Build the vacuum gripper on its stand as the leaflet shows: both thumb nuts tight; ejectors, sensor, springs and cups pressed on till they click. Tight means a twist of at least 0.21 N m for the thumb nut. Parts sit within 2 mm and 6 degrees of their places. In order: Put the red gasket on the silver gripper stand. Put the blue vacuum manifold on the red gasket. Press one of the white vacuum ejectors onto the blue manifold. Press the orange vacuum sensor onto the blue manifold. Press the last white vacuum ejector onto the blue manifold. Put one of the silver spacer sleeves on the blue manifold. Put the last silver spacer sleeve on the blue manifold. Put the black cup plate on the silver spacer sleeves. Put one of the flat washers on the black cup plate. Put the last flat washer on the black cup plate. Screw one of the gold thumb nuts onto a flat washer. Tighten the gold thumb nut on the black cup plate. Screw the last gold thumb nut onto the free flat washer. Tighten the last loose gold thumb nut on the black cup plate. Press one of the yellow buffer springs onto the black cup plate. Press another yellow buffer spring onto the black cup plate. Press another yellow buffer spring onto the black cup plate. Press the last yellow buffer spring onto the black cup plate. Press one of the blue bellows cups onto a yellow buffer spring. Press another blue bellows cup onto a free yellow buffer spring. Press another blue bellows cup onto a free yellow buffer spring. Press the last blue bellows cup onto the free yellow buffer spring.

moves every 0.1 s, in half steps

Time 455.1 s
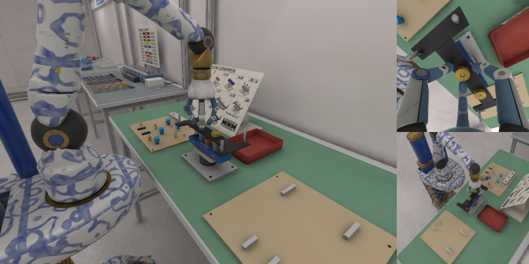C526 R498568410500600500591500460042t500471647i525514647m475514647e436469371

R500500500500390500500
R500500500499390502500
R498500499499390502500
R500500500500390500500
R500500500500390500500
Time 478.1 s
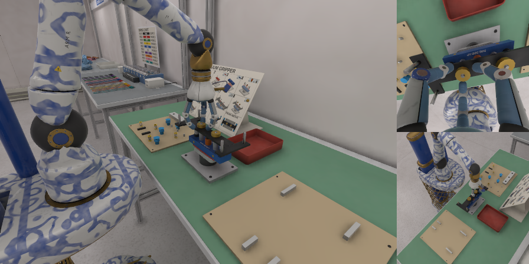C526 R498569410500600500491500400042t500471647i525515647m475514647e436469374

R500498500500398500500
R500500500500398500500i500499500
R500500500500398500500i499500500e507502489
R501500498500396500500
R502498499502396501500
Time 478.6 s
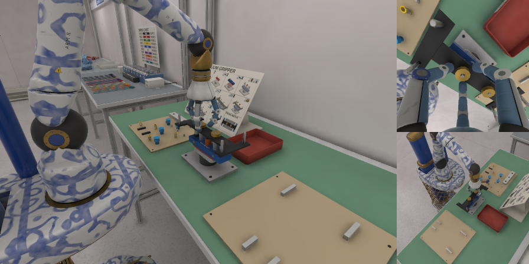C526 R498569410501600500577500436042t500471647i525515647m475514647e436469372

R500498500501398502500
R500498500499398502500
R500500500500396500500
R500500500500396500500
R500500500500398500500
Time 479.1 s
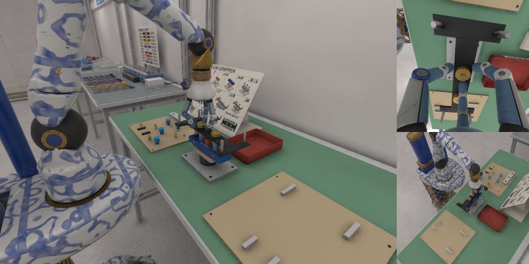C526 R498569410500600500596500528042t500471647i525515647m475514647e437469370

R500498500500398500500
R500498500500396500500
R501500498500396500500
R500500500499398502500
R500500500499398502500
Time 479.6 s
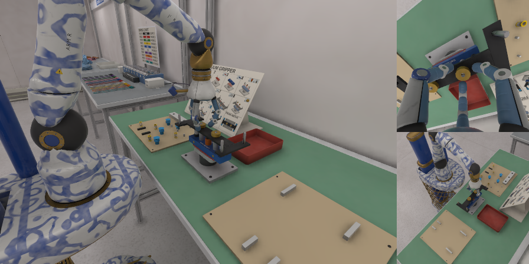C526 R498568410500600500531500595042t500471647i525515647m475514647e438469369

R500500500500398500500
R500500500500418500500
R500500500500446500500
R500500500500474500500
R500500500500492500500
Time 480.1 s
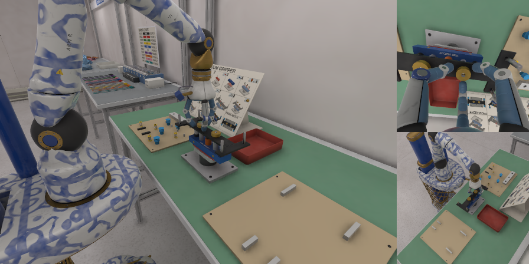C526 R498568410500600500477500597042t500471647i525515647m475514647e439469368

hold
Rt500502500i498499500m502499500
Rt500505500i496497500m505497500
Rt500505500i496497500
Rt500505500i495497500m505497500
Rt500505500i495497500m505497500
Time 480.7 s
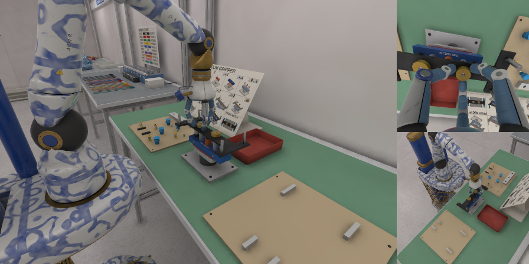C526 R498569410500600500477500597031t500477647i521512647m480512647e439469369

Rt500505500i495497500m505497500
Rt500503500i498499500m505497500
Rt500503499i496498498m504498498
Rt500509496i488493494m511494494
Rt500513494i484491491m515491491
hold
Rt500511495
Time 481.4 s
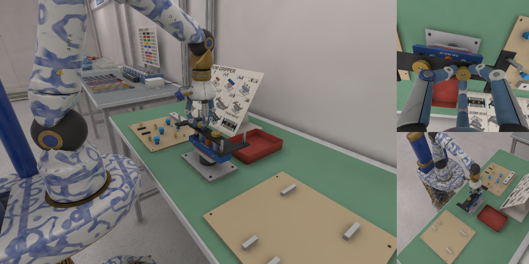C526 R499569410500600500477500597023t500481646i518510646m484509646e439469369

Rm514493493
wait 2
R498498499500522500500
R498498499500546500500
R500498500500572500500
R500498500500594500500
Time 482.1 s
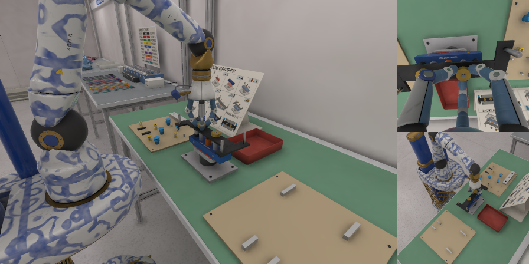C526 R498569410500600500509500600023t500481646i518510646m484509646e438469369

R500498500500604500500t500513494i483490491m516492491
R500498500500602500500t500514493i481489490m518491490
R500498500500584500500t500516492i479488488m520490488
R500498500501566498500
R500498500501550498500
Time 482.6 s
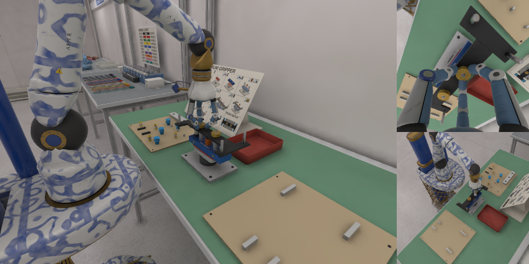C526 R498569410500600500580500560022t500481646i518510646m484509646e437469370

R499498502500540500500m519490489
R499498502500536500500
R499498502500536500500
R502498501500536500500
R502498501500536500500
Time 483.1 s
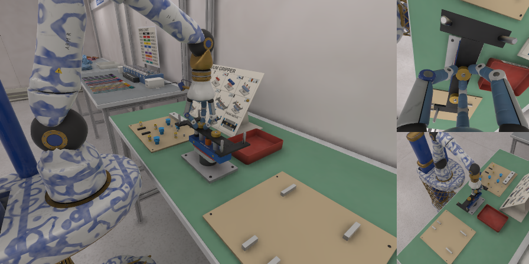C526 R498569410500600500596500528022t500481646i518510646m484509646e437469371

R501498502500536500500
R501498502500534500500
R501498502500534500500
R502498501501536498500
R502498501501536498500
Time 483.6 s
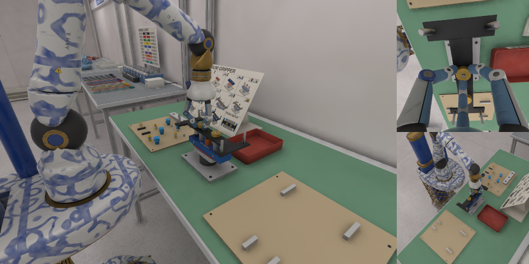C526 R498569410500600500600500495023t500481646i518509646m485509646e437469371

R501498502500536500500
R501498502500536500500i478491488m518488489
R502498501500536500500
R502498501498536499500
R502498501498536499500i476495489m516484489
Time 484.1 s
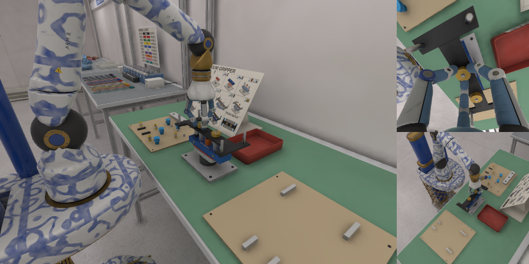C526 R498569410500600500592500462022t500481646i519505646m486512646e437469372

R502496501500536500500
R501496498500536500500i476498489m515482489
R501498498501536498500
R501498498501536498500t501516492i476499489m515481488
R501498498500528500500
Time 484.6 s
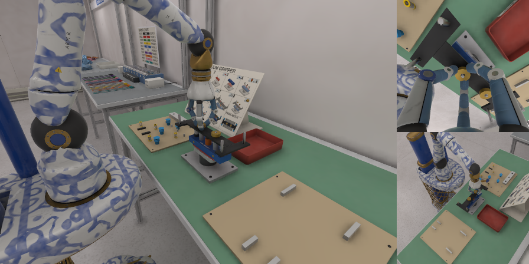C526 R498569410500600500575500434022t500481646i518505646m485512646e436469372

R501498498500518500500t501516492i475500489m515480488
R500500500500498500500
Rt501516492i475502489m514479488
hold
hold
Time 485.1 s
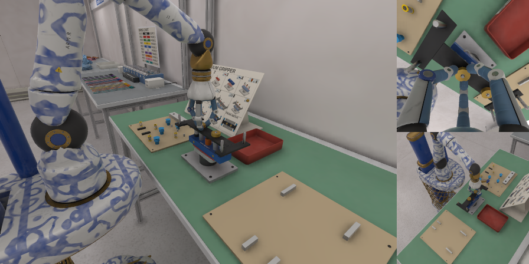C526 R498569410500600500573500431022t500481646i517506646m484512647e436469372

hold
R499498498500512500500t501515493i475502489m515478488
R499496496500522500500
R499496496500526500500
R499498496500526500500
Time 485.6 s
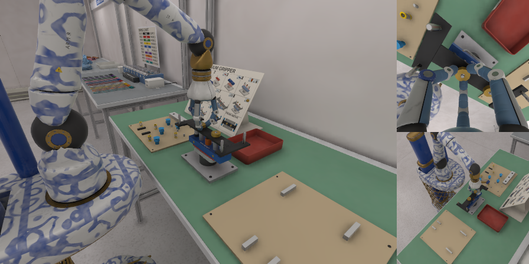C526 R498569410500600500564500423022t500481646i517507646m484511647e436469372

R499498498500526500500t501516492i474502488m515478487
R499498498500524500500
R499498498500520500500
R499498498500514500500
R500500500500500500500t501516493m514477487
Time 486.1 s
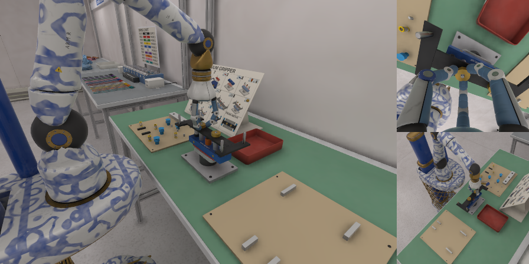C526 R498569410500600500550500413022t500481646i517507646m484511647e436469373

hold
hold
R499498498
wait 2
R499498498500506500500
R499498496500512500500
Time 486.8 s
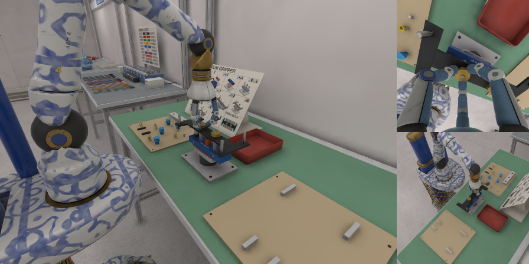C526 R498569410500600500551500414022t500481646i517507646m482510647e436469373

R499498496500512500500
hold
hold
R499496498t501510495i483499493m513488492
Rt500502499i496500499m503496499
R499496498t500499500i500501500m499500500
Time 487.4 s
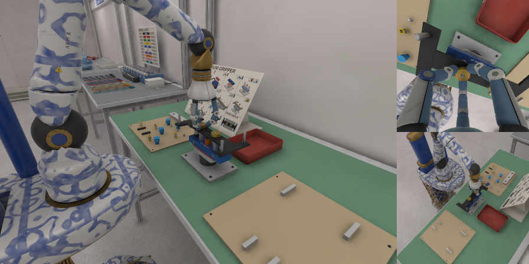C526 R498569410500600500548500412024t500480647i518506646m483510647e436469373

R499496498t500499500i500502500m498500500
Rt500499500i500502500m498500500
Rt500499499i500502499m497501499
Rt500494499i504505499m494503499
Rt500491500i507508500m493504500
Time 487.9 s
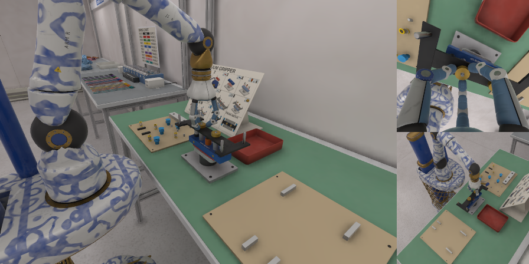C526 R498568410500600500547500412031t500476646i521509646m479511646e436469373

Rt500493500
Rt500497500i503503500m498502500
R500494500
R500484500i499500500
R494474509500494500500t500504500i496498500m504498500
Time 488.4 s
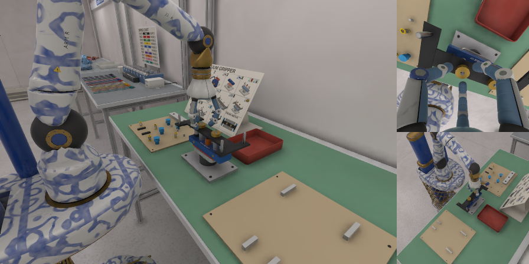C526 R498567410500600500547500412044t500469646i526515646m474515646e435469372

R481464526500480500500
R466462551500460500500t500504500i496498500m504498500
R449474573500440500500t500504500i496498500m504498500
R439490587500428500500t500504500i496498500
R435500595499422502500t500502500i497498499m503498499
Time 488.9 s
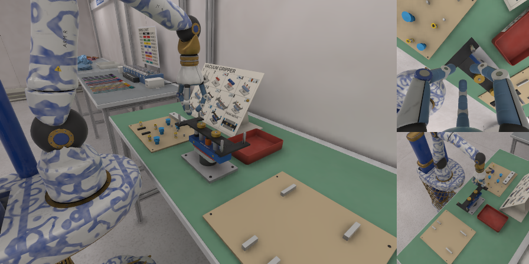C526 R487559425501600500580499439031t500476646i521512646m480512647e431468373

R436514593499422502500t500507498i491495496m509495496
R439536587502422501500t500501500i498499500m502499500
R449560575502422501500t500506498i493496497m507496497
R462584556501422502500t500498501i504502502m496502502
R476592537502432501500
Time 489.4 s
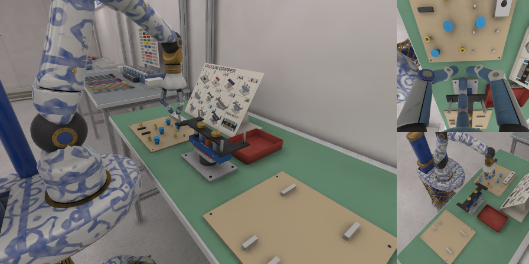C526 R472572447500600499600500510018t500481645i514508644m486508644e437472384

R487586519502454501500
R494568509502476501500
R499546502
R501524498
hold
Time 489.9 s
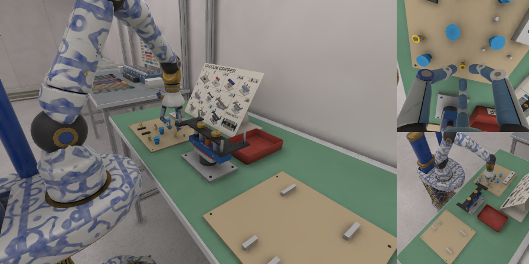C526 R470588449500600500595500532027t500478646i519511646m481511646e443476390

hold
R500500500
R500500500500498500500
hold
hold
hold
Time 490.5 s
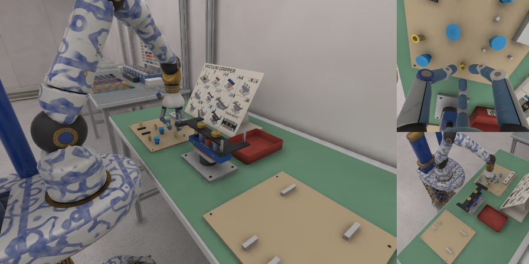C526 R470588449500600500595500533027t500478646i519511646m481511646e443476390

R500504500
R502510501
R502518499
R502524499
R500528500
